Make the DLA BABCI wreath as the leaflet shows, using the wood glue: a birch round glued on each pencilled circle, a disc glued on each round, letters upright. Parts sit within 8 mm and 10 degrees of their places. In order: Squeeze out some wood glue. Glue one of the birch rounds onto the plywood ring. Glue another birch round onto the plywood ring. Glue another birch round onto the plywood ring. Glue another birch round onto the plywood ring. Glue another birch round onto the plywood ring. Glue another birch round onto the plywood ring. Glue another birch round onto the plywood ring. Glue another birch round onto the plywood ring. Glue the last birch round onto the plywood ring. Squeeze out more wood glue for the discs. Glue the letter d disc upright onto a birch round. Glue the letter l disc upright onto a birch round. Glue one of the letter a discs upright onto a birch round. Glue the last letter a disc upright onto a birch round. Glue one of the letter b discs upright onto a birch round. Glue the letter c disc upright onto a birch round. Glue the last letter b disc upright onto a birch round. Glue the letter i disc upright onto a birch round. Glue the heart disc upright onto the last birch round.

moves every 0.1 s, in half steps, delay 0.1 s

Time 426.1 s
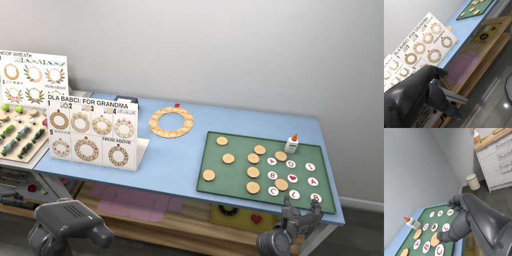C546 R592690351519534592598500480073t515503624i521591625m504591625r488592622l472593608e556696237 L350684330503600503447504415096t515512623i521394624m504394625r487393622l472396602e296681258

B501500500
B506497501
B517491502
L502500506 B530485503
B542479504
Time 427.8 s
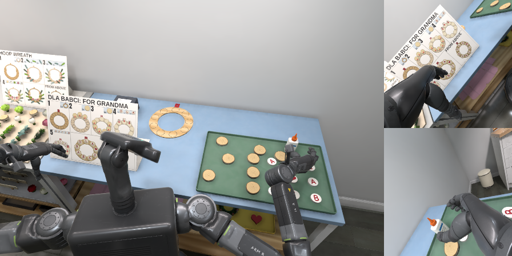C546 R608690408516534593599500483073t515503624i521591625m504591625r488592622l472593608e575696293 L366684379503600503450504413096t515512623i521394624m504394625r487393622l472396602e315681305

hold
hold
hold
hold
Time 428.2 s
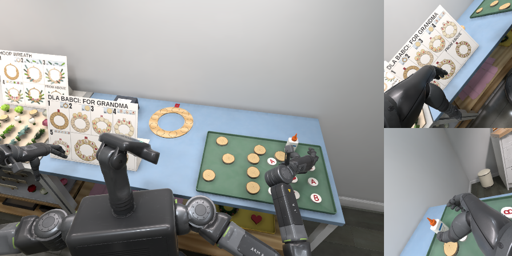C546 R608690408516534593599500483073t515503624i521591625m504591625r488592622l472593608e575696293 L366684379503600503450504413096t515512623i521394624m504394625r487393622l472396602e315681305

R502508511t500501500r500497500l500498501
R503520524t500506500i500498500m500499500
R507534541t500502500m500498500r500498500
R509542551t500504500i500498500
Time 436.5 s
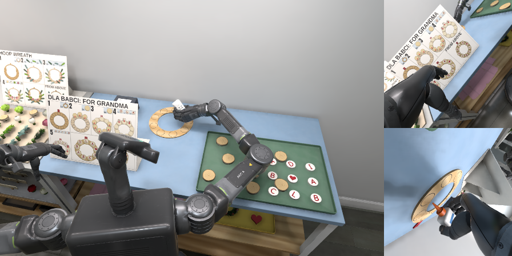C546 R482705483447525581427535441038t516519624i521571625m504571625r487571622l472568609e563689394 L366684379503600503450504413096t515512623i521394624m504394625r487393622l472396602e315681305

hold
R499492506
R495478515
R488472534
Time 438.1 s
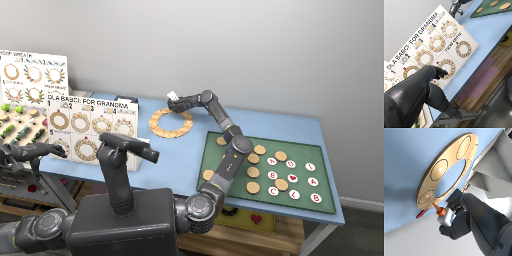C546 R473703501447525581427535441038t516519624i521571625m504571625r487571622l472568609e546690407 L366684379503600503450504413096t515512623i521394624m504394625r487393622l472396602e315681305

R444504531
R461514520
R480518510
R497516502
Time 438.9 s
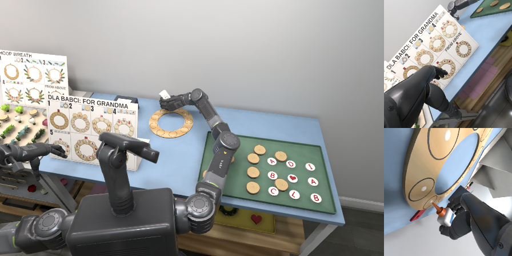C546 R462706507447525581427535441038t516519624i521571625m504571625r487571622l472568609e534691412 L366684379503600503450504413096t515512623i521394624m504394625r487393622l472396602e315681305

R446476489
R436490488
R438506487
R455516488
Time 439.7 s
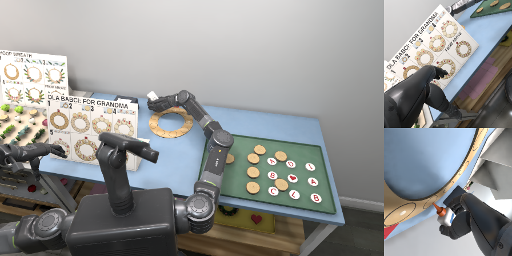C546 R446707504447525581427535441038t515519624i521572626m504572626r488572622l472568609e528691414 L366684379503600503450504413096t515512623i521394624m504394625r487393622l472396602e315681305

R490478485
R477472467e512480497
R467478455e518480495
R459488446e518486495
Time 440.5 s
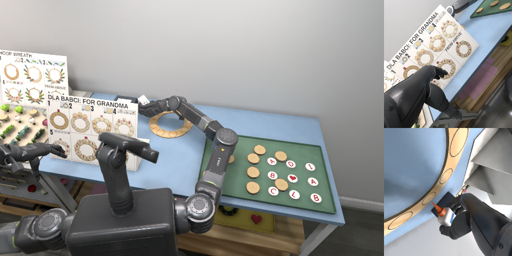C546 R436706491447525581427535441038t515519624i521572626m504572626r488572622l472568609e533688413 L366684379503600503450504413096t515512623i521394624m504394625r487393622l472396602e315681305

hold
R502490499
R502476499
R501476497
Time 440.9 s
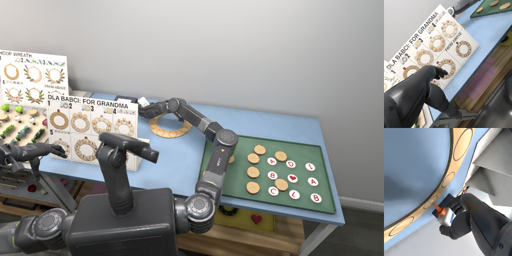C546 R436705491447525581427535441038t515519624i521572626m504572626r488572622l472568609e533688413 L366684379503600503450504413096t515512623i521394624m504394625r487393622l472396602e315681305

hold
R503496498
hold
hold
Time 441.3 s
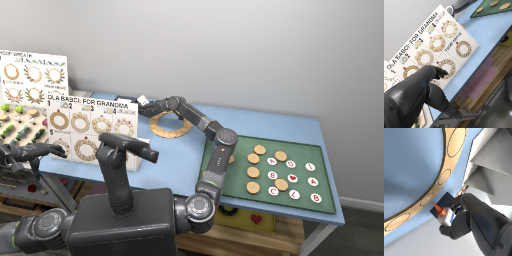C546 R436704491447525581427535441038t515519624i521572626m504572626r488572622l472568609e533687413 L366684379503600503450504413096t515512623i521394624m504394625r487393622l472396602e315681305

hold
R501490464
R500488433e543476482
R501492416e551472480
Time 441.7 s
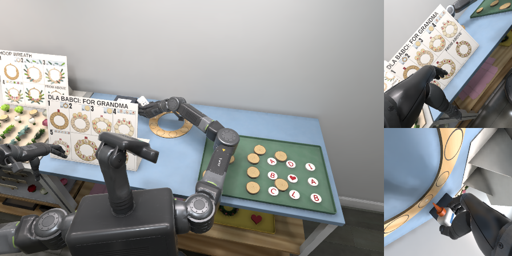C546 R436704488447525581427535441038t515519624i521572626m504572626r488572622l472568609e534687413 L366685379503600503450504413096t515512623i521394624m504394625r487393622l472396602e315681305

R501504426e540480482
R501516450e526496488
R500518474t501512498i499493498m500497499r500497499e510504494
R502516492e503508498
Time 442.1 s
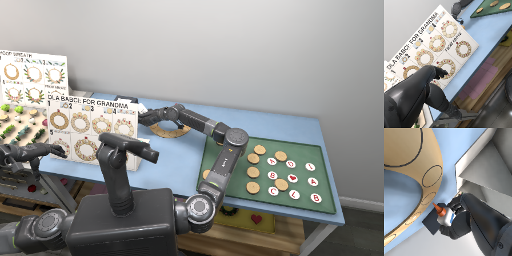C546 R436705476447525581427535441038t515519624i521572626m504572626r488572622l472568609e542682409 L366684379503600503450504413096t515512623i521394624m504394625r487393622l472396602e315681305

R501508494
R506492491
R514478484
R526472470
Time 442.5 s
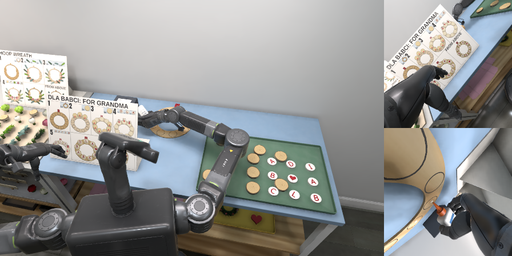C546 R437706474447525581427535441038t516519625i520572625m504572625r488571622l472568609e543683409 L366685379503600503450504413096t515512623i521394624m504394625r487393622l472396602e315681305

R538478455
R544490446t499512498r500499500
R543504449e550494466
R531514464e534498476
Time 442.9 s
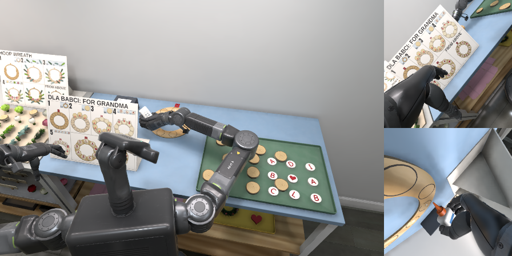C546 R445704465447525581427535441038t516519625i520572625m504572625r488571622l472568609e554680402 L366684379503600503450504413096t515512623i521394624m504394625r487393622l472396602e315681305

R516518480
R505516492
R502510496
R510492496
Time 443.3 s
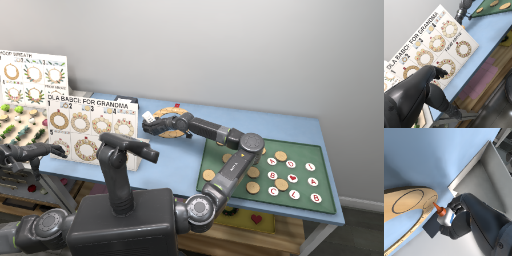C546 R447707463447525581427535441038t516519625i520572625m504572626r488571622l472568609e556681401 L366684379503600503450504413096t515512623i521394624m504394625r487393622l472396602e315681305

R520478494
R540472492
R556478488
R567492486
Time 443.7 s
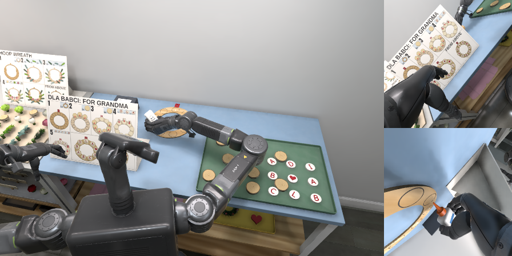C546 R452704462447525581427535441038t516519625i520572625m504572626r488571622l472568609e559681398 L366684379503600503450504413096t515512623i521394624m504394625r487393622l472396602e315681305

R564504485t498512498i500493499r500498499e540512458
R547516492
R525518494
R508518497
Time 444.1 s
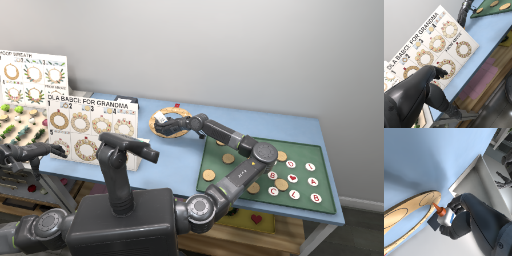C546 R462705460447525581427535441038t515519624i520572625m504572626r488571621l472568609e566683391 L366684379503600504450504413096t515512623i521394624m504394625r487393622l472396602e315681305

R504508500
R508492502
R516478506
R534472516
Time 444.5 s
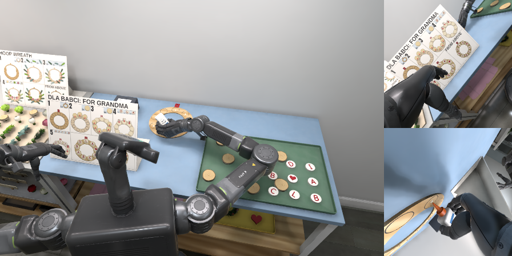C546 R464705461447525581427535441038t515519624i520572625m504572626r487571621l472568609e567685390 L366684379503600503450504413096t515512623i521394624m504394625r487393622l472396602e315681305

R549478526
R561492533
R558504532e510510489
R542514521
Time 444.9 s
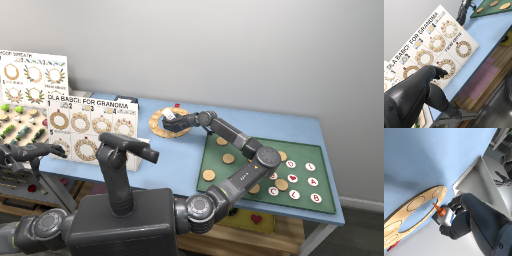C546 R473703466447525581427535441038t515519624i520572625m504572626r487571621l472568609e569686388 L366684379503600503450504413096t515512623i521394624m504394625r487393622l472396602e315681305

R524518511
R508514502
hold
R499490498
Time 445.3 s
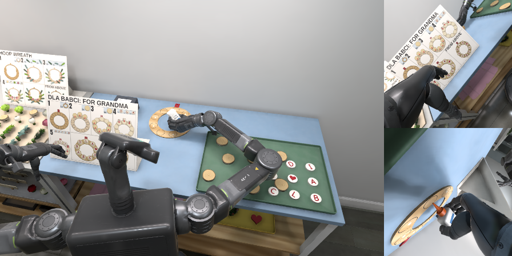C546 R477707468447525581427535441038t515519624i520572625m504572626r487571621l472568609e570688387 L366684379503600503450504413096t515512623i521394624m504394625r487393622l472396602e315681305

R500478500
R500478500
hold
R501496497
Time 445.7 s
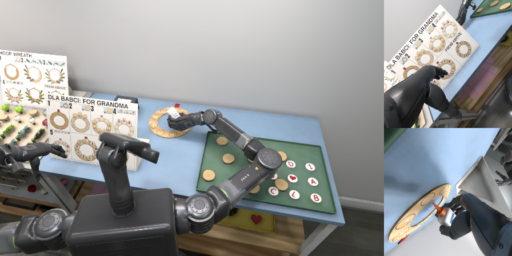C546 R477704468447525581427535441038t515519624i520572625m504572626r487571621l472568609e570687387 L366684379503600503450504413096t515512623i521394624m504394625r487393622l472396602e315681305

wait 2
R501508497t500512498r501499500
R499518498
R499522498
R497510499
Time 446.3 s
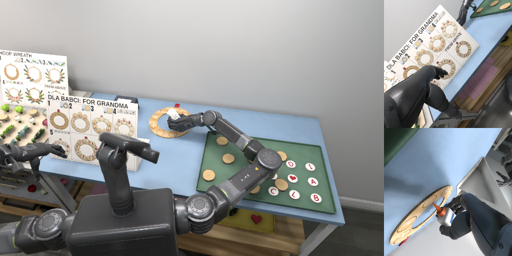C546 R477707468447525581427535441038t515519624i521572625m504572626r488572622l472568609e570688387 L366684379503600503450504413096t515512623i521394624m504394625r487393622l472396602e315681305

R488492496
R471476492
R446470489e480476524
R428474487e473472532
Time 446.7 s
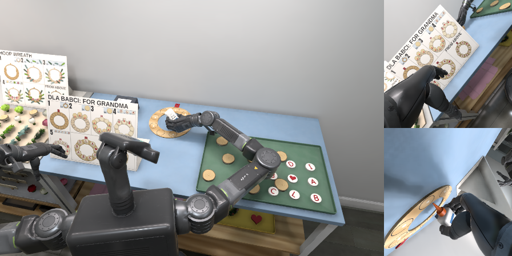C546 R473705468447525581427535441038t515519624i521572625m504572626r488572622l472568609e569688388 L366684379503600503450504413096t515512623i521394624m504394625r487393622l472396602e315681305

R417484484e465474539
R416492482e462480538
R416504482e459482540
R421510484e458482538
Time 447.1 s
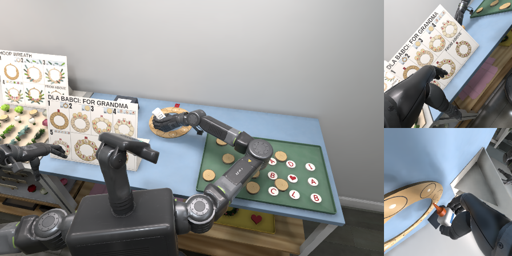C546 R455703464447525581427535441038t515519624i521572625m504572626r488572622l472568609e561682397 L366684379503600503450504413096t515512623i521394624m504394625r487393622l472396602e315681305

R442520487e466490529
R467518493
R487516494
R497510499
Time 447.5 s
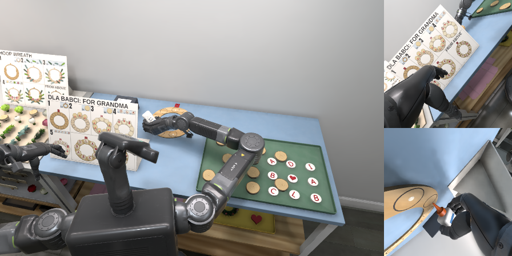C546 R447706463447525581427535441038t515519624i521572625m504572626r488572622l472568609e556680400 L366684379503600504450504413096t515512623i521394624m504394625r487393622l472396602e315681305

R502492518t501512498r499498499
R503476538
R502470560
R502474574e464512525
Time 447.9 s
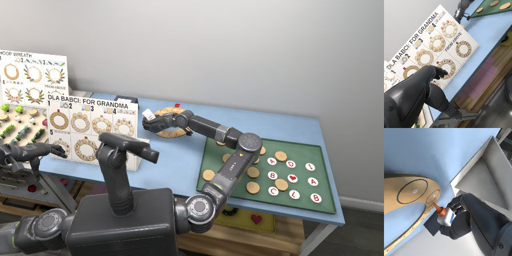C546 R447705468447525581427535441038t516519624i520572625m504572626r487571621l472568609e554682402 L366684379503600503450504413096t515512623i521394624m504394625r487393622l472396602e315681305

R503484583e455514531
R502492586e449516532
R504498585e445520533
R503496583e439516531
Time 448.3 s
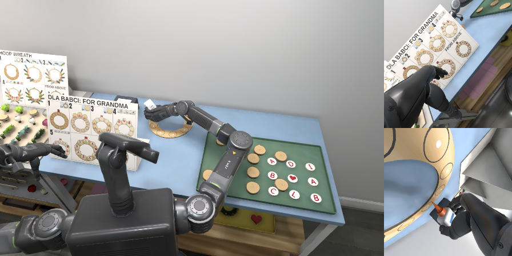C546 R446703484447526581427535441038t516519624i520572625m504572626r487571621l472568609e546685407 L366685379503600503450504413096t515512623i521394624m504394625r487393622l472396602e315681305

R504502585e432516531
R504508581e427514530
R504518562e440514521
R503520538r501500500
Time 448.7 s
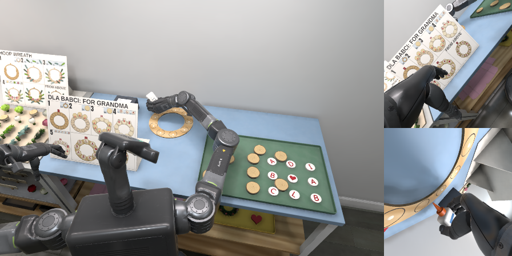C546 R446704500446526580428535441038t516519624i520572625m504572626r487571621l472568609e533688413 L366684379503600503450504413096t515512623i521394624m504394625r487393622l472396602e315681305

R502518515
hold
R502488499
R502472496
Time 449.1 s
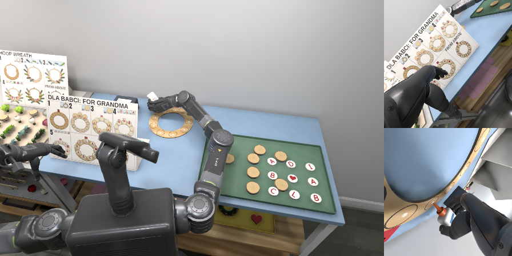C546 R446708504447525581427535441038t516519624i520572625m504572626r488572621l472568609e528690414 L366684379503600503450504413096t515512623i521394624m504394625r487393622l472396602e315681305

R501472497
hold
R502494499
hold
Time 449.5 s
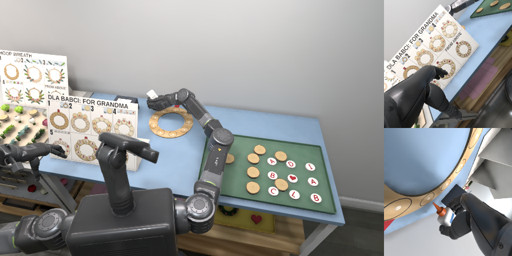C546 R446704504447525581427535441038t516519624i520572625m504572626r488572621l472568609e528688414 L366684379503600503450504413096t515512623i521394624m504394625r487393622l472396602e315681305

hold
hold
R515488493
R531478485
R553460476
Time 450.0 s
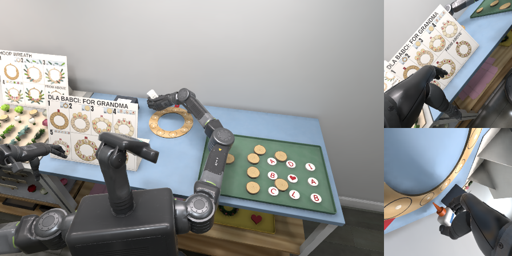C546 R448703503447525581427535441038t516519624i520572625m504572626r488572621l472568609e529688414 L366685379503600503450504413096t515512623i521394624m504394625r487393622l472396602e315681305

R572450468497502502500e566478473
R590444459488510507500e582476462
R599450451476518515500e592478451
R604462444461532527500e597486441
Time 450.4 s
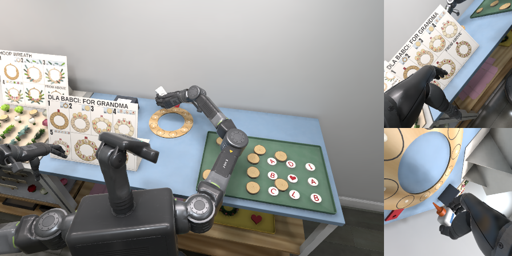C546 R462694497450528582424530443038t516519624i520572625m504572626r488572621l472568609e541684410 L366684379503600503450504413096t515512623i521394624m504394625r487393622l472396602e315681305

R604474444445544537500e597488429
R603484442435552543500e591486423
R598488445433552544500e580484424
R596490446433554544500e571482422
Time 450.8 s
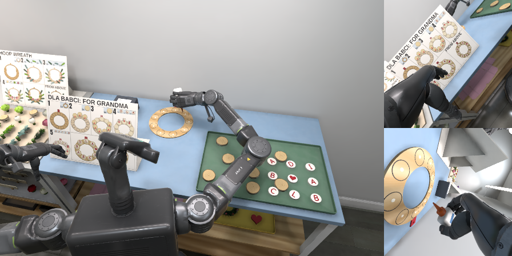C546 R485690486467551579406487469038t516519624i520572625m504572626r488572621l472568609e564680393 L366684379503600503450504413096t515512623i521394624m504394625r487393622l472396602e315681305

R596490449433554544500e562484423
R597490448433554544500t499512498r499500500e555484423
R597490448433552544500e547488425
R598490450433552544500e541488427
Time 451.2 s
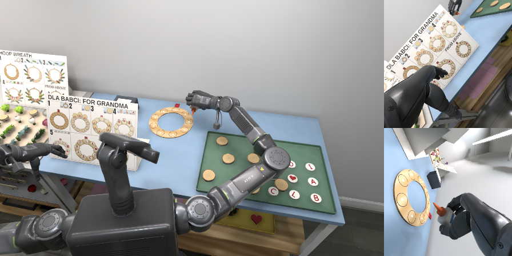C546 R502690477474572564410459510038t515519624i520572625m504572626r488572621l472568609e574678382 L366684379503600503450504413096t515512623i521394624m504394625r487393622l472396602e315681305

R598492450433554544500
R599492451434554542500
R603494449435554543500
R610494449437556547500
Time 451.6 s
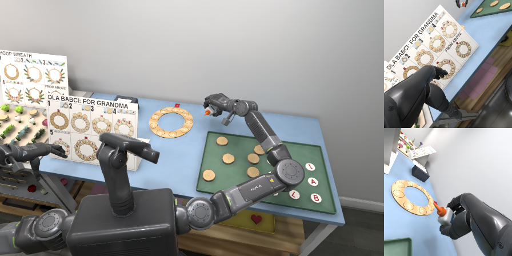C546 R521690467469587538436452559038t515519624i520572625m504572626r487573621l472568609e581677368 L366684379503600503450504413096t515512623i521394624m504394625r487393622l472396602e315681305

R618494447444560550500
R626492444454566550500
R632492440464572551500
R641492439477578550500
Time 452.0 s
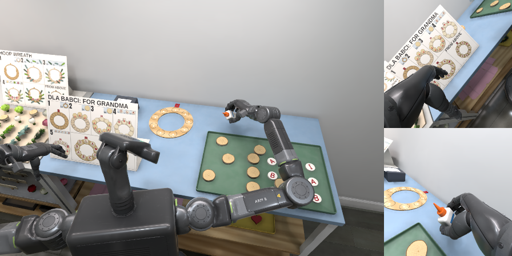C546 R544689456452585523482466592038t514519624i520572625m504572626r487573621l472568609e586682354 L366684379503600503450504413096t515512623i521394624m504394625r487393622l472396602e315681305

R644490440491580546500e502554395
R643490442503584543500e496556393
R637488444513586539500t501512498e489554400
R637490447519588533500e486538410
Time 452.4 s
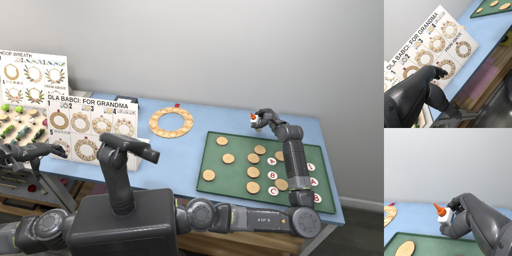C546 R572687446446570547543474586038t514519624i520572625m504572626r487573621l472568609e588692333 L366684379503600503450504413096t515512623i521394624m504394625r487393622l472396602e315681305

R633490449519588530500e483532428
R633490452521588529500e485526450
R631488453522588531500e488528470
R624490457521584529500e494522494
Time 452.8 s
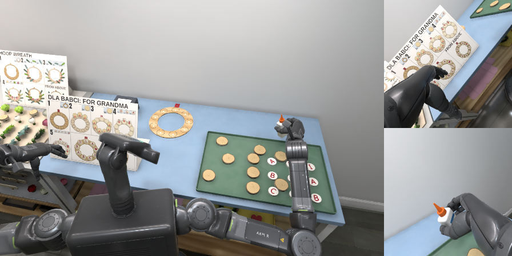C546 R600685438472552580588480544038t514519624i520572625m504572626r487573621l472568609e585699318 L366684379503600504450504413096t515512623i521394624m504394625r487393622l472396602e315681305

R617494461520580528500e499516510
R597510470516566521500e502510518
R574532479512550516500t502512498
R543554489506532510500
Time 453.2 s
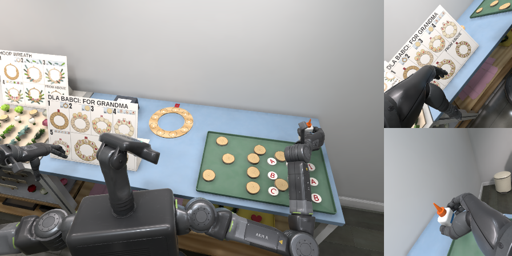C546 R623686431507540591600495495038t514519624i520572625m504572626r487573621l472568609e584703318 L366684379502600503450504413096t515512623i521394624m504394625r487393622l472396602e315681305

R521564496503518505500
R506558498
R502540499
R499520498
